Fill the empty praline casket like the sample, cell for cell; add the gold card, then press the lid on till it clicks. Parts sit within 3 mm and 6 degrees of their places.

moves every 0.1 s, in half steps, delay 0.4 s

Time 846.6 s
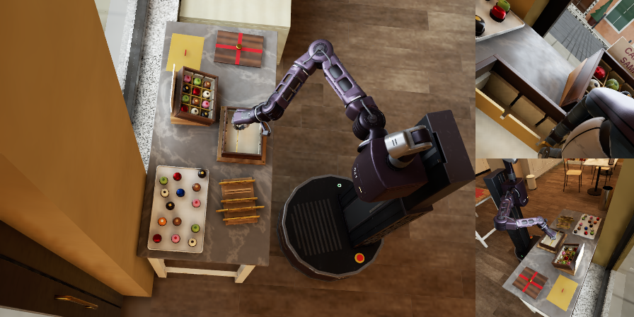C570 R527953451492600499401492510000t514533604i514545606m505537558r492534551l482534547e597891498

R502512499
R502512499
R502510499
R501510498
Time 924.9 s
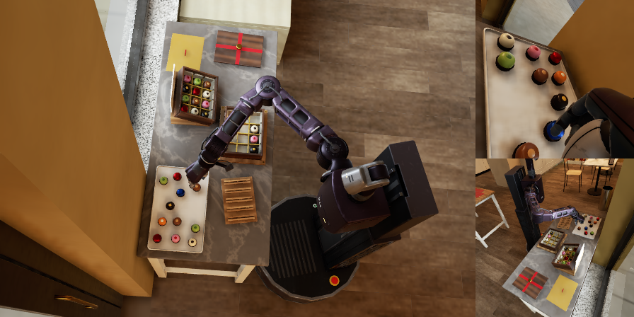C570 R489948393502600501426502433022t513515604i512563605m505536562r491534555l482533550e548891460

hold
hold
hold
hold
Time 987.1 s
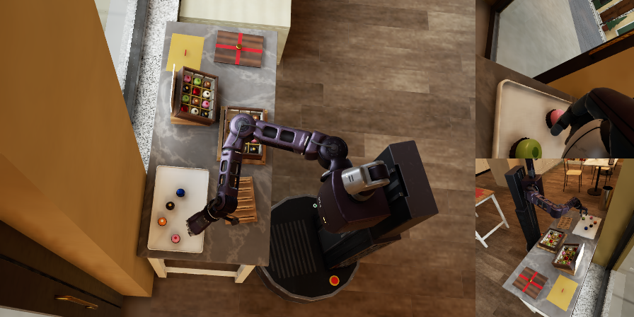C570 R489953353477596518431497428022t513515604i513564605m505537562r492534555l482533550e528899427

R504522499t500504500i500496500
R504528499
R502524499t500504500i500496500
R501514498t500504500i500496500
Ri500496500
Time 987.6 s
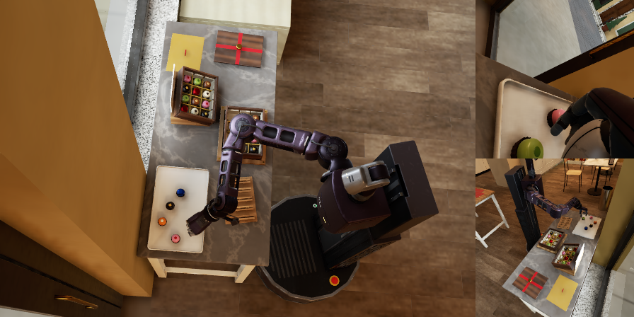C570 R489954353477596518431497428022t513516604i513564605m505537562r492534555l482533550e528900427

Rt500504500i500496500
R502498499t500501500i500499500
Rt500504499i500496499m500500499r500500499l501500499
Rm500500497r500500498l501500498
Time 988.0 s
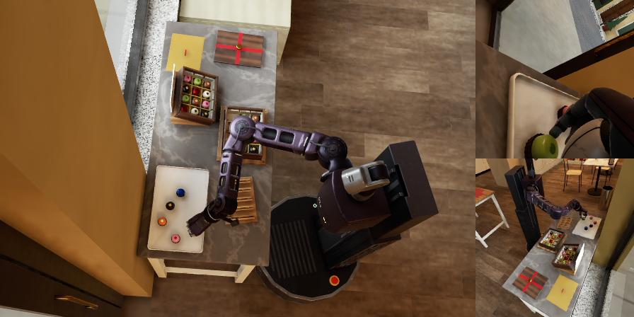C570 R489959353477596518431497428015t513520604i513559605m505537562r492534555l482533550e529903427

Rt500505499i500495499
Rm500500497r500500498l500500498
Rr500500498l500500498
hold
Rr500501498
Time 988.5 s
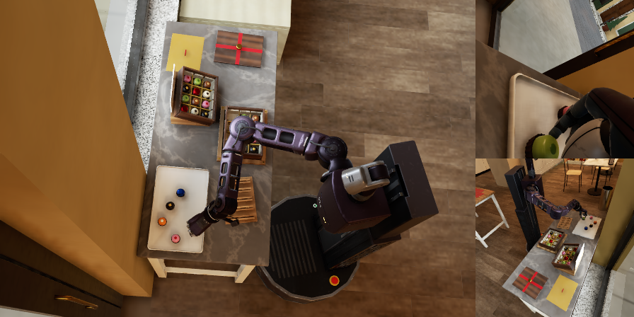C570 R489958353477596518431497428014t513521604i513558605m505537560r492534554l482533549e529903427

R502484499
R502454499
R504428505e497456511
R510416518e501446525
R518430545
R530460579
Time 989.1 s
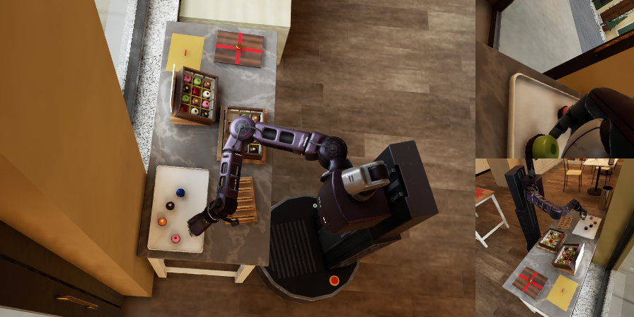C570 R489958353477596518431497428013t513521604i512558605m505537558r492535551l482533547e529902427

R538484606
R543496616
R545500616
R545500614
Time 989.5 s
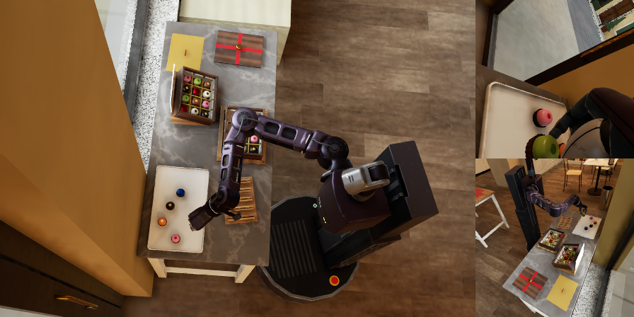C570 R491944357477596518431496428013t513521604i512558605m505537558r492535551l482533547e529894432

R543500616
R543500616
R543500615
R542500613
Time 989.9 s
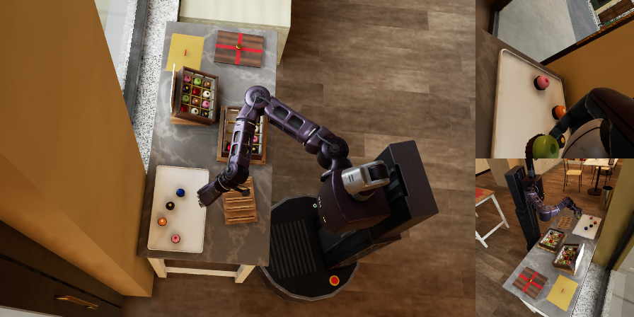C570 R498942378476596517431496428013t513521604i512558605m505537558r492535551l482533547e541892452

R542500613
R543500615
R541500615502500499500
R541500615e623486522
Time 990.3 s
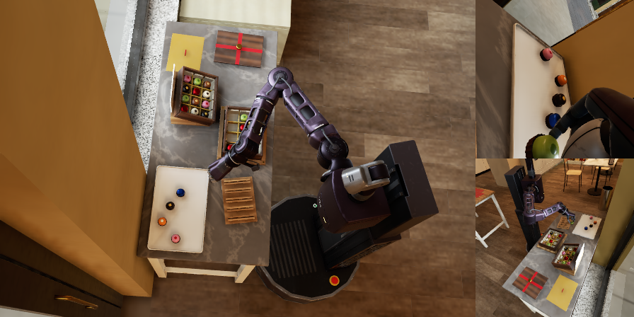C570 R507942401476596517431496428013t513521604i512558605m505537558r492535551l482533547e562890470

R538506606e605492510
R533514590
R523528562
R511542530
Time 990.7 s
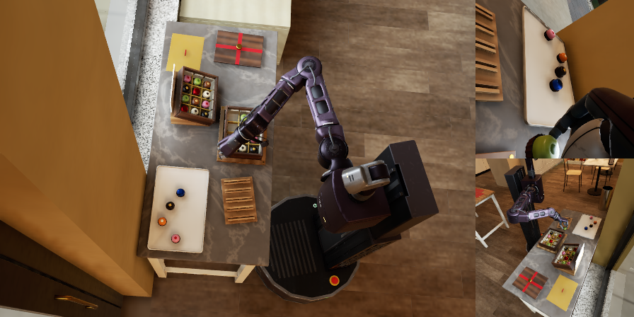C570 R515942424476596518431496428013t513521604i512558605m505537558r492535551l482533547e587887479

R502540508
R499524496
hold
hold
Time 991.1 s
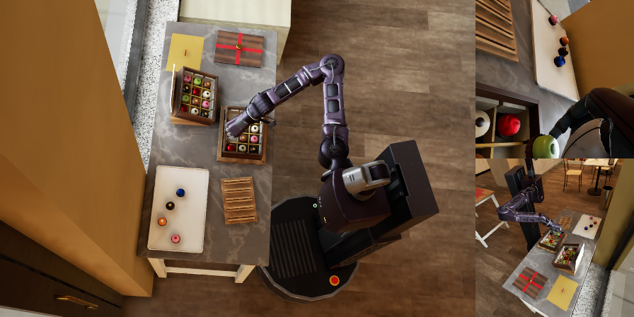C570 R522944442476596518431496428013t513521604i512558605m505537558r492535551l482533547e604885480

R499498498
hold
hold
hold
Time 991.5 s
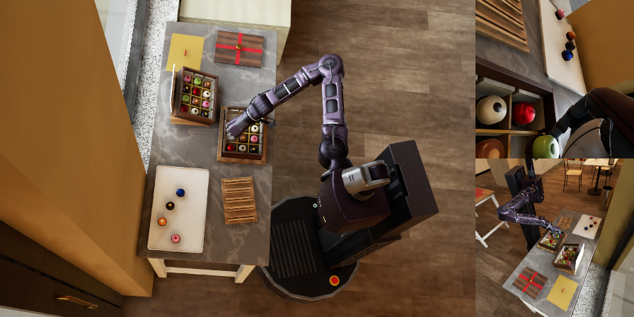C570 R522950443477596518431497428013t513521604i512558605m505537558r492535551l482533547e603885480

hold
R499500496
R497502497
hold
R499500496
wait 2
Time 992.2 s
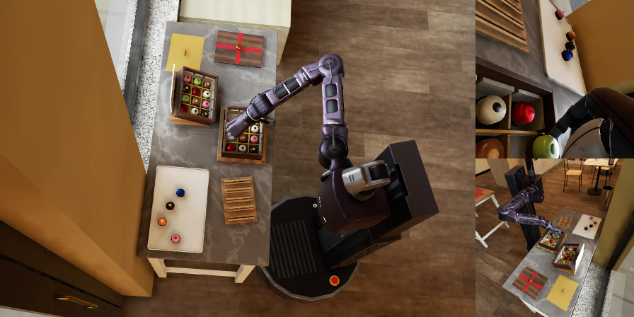C570 R522950443477596518431497428013t513521604i512558605m505537558r492535551l482533547e603885480

R501518498
R502538499
R502544499
R501534498t500503499i501496499
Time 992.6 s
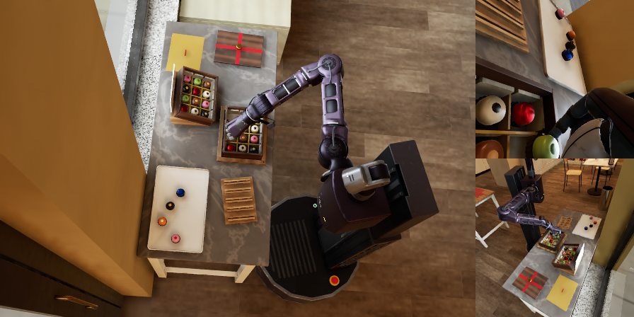C570 R522950443477596518431497428013t513521604i512558605m505537558r492535551l482533547e603885480

R501518498t500501500i500499500
Rt500499500i500501500
Rt500499500i500502500
Ri500501500
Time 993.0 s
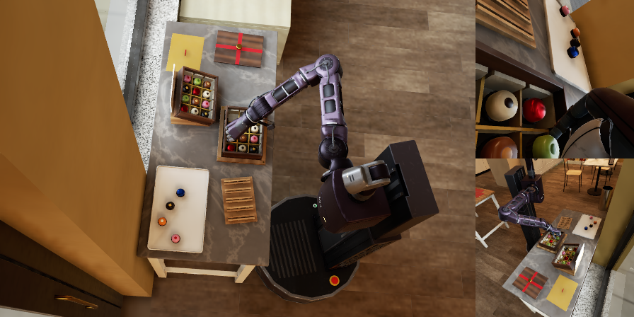C570 R522955443477596518431497428013t513521604i512558605m505537558r492535551l482533547e601886480

hold
Rt500499500
R499500496
Rt500498500
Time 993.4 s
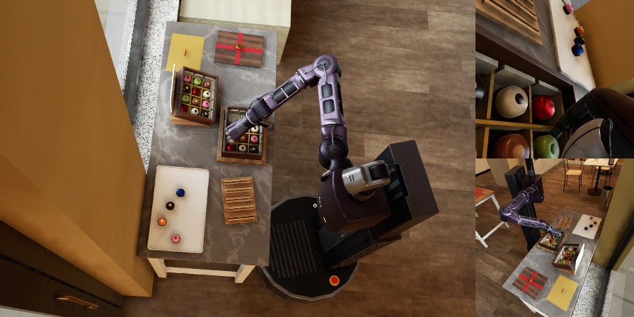C570 R522958443477596518431497428015t513521604i512559605m505537558r492535551l482533547e600886480

hold
Ri500502500
hold
R499496498i499502500
R499492498t499496500i499505500
R501490498
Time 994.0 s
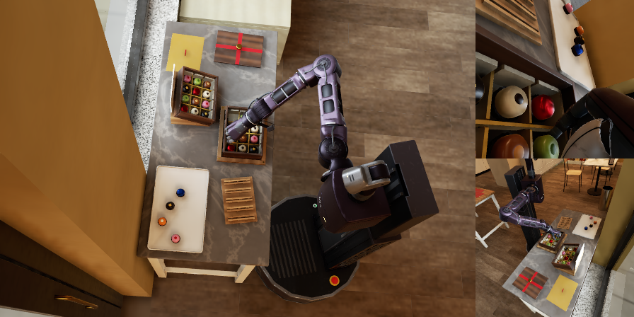C570 R522958443477596518431497428015t513520604i513559605m505537558r492535551l482533547e600886480

R501482498t500498500i500502500m500500501r500500501
R501468498
R495450491t500499500i500502500e517498501
R485436479i500501500m500500502r500500501l500500501
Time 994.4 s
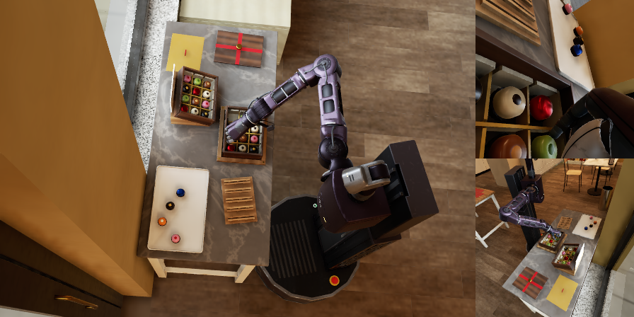C570 R522957443477596518431497428018t513518604i512560605m505537558r492535551l482533547e600886480

R468442457m500500503r500500502
R446468433l500500501
R431490414m500500502l500500501
R424500408r500500502l500500501
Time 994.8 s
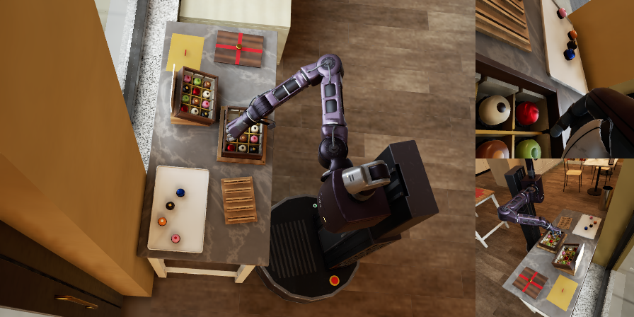C570 R522950442477595518431497428021t513517604i512563605m505537559r492535552l482533547e602885480

R426500405m500500501l500500501
R428500407l500500501
R428498407r500499501l500500501
R428500407e392506445
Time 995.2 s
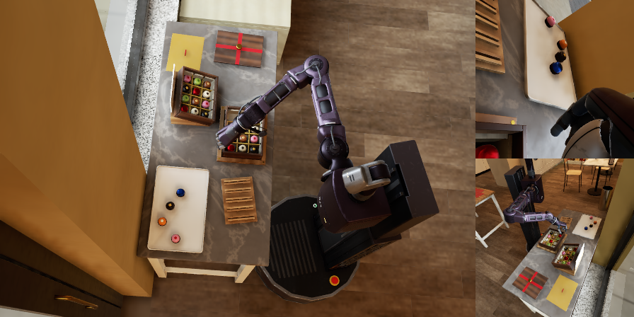C570 R511944430477596518431497428021t512516604i512563605m505536561r492535553l482533548e590887479

R428498407
R426498407
R426498407
R426500407
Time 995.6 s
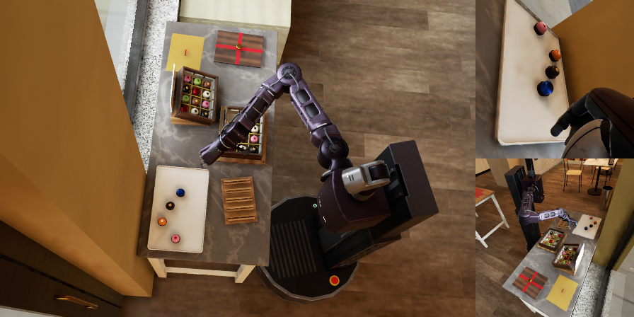C570 R496944412477596518431497428021t512516604i512563605m505536562r492534555l482533549e567890472

R429500409
R429500409
R438508418e446506416
R451522435e460510429
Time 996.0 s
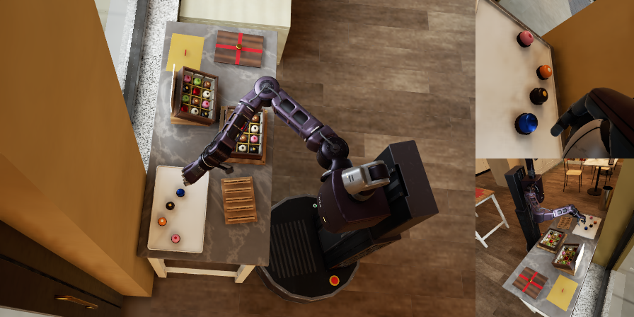C570 R482944394477596518431497428021t512516604i512563605m505536562r492534556l482533549e547891459

R468538457e477514452
R486546481e490526474
R497538497e500522494
R502520501
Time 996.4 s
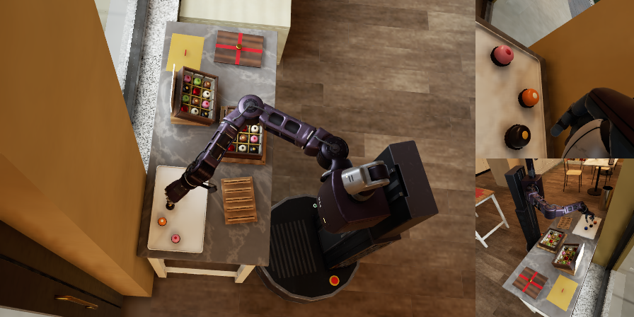C570 R468945377478596518431498428021t512516604i512563605m505536562r492534556l482533549e534892441

hold
hold
hold
hold
